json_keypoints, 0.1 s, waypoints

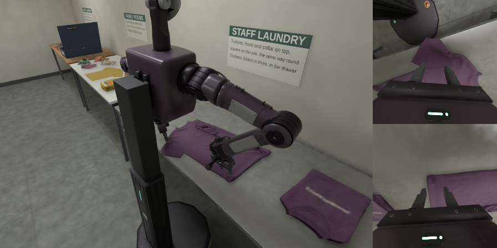R 220 -240 894, 37 3 -93, -8 100 0, 44. L 139 189 914, 19 -8 -98, 43 90 0, 49. Base. Camera -429 -747 1693, 52 66 -54, 77 -64 -4
{"right": {"points": [175.8, -243.0, 1005.9, 222.1, -271.3, 894.3, 217.3, -207.8, 894.4]}, "left": {"points": [117.2, 199.6, 1031.8, 154.4, 220.6, 914.5, 124.4, 158.3, 914.2]}, "base": [0.0, 0.0, 0.000]}

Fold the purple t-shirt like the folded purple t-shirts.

{"right": {"points": [175.9, -243.1, 1006.1, 222.4, -271.2, 894.4, 217.4, -207.7, 894.6]}, "left": {"points": [117.1, 199.4, 1031.9, 154.6, 220.2, 914.6, 124.5, 157.9, 914.3]}, "base": [0.1, 0.0, 0.000]}
